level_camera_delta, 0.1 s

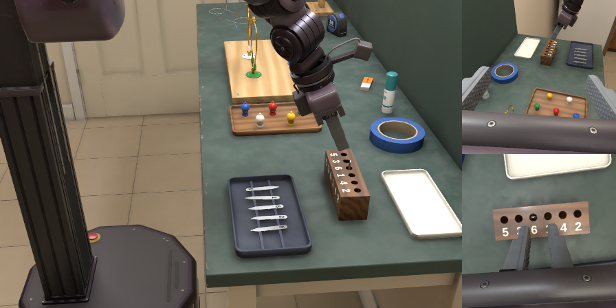R 180 494 826, 40 92 1, 3 0 -100, 20. L 89 301 1297, 31 29 -90, -95 9 -30, 110. Camera 615, -1 53 85, 100 2 0

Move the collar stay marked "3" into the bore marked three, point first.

R504512503 L500500500
